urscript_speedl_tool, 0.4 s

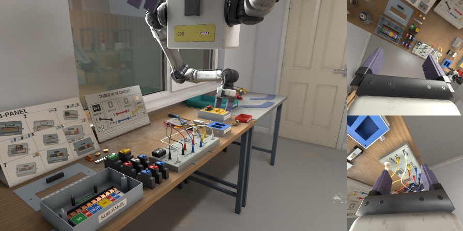R 266 336 1236, -18 98 -12, 54 0 -84, 70. L -92 -111 776, -42 89 15, 32 0 95, 94. Base. Camera 1336, 0 29 96, 100 0 0

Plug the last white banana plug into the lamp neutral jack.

halt
